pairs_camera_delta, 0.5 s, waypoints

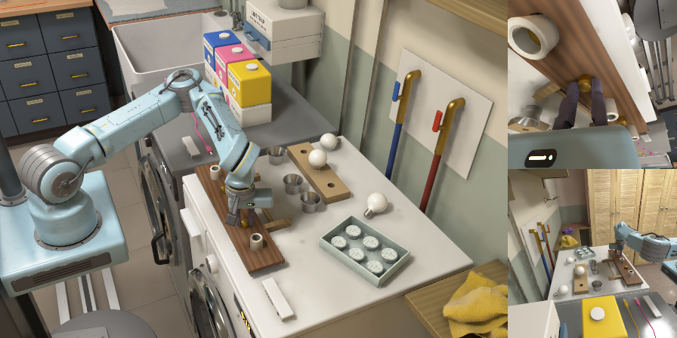R -33 126 1194, 0 80 60, -100 2 -3, 20. Base. Camera 883, 0 -79 -61

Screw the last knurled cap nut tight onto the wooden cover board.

position x=-2 y=+1 z=-2 rotation rx=+0.0 ry=-2.5 rz=-1.9 grip=+15 | base forward=+0 left=+1 turn_left=+0.0
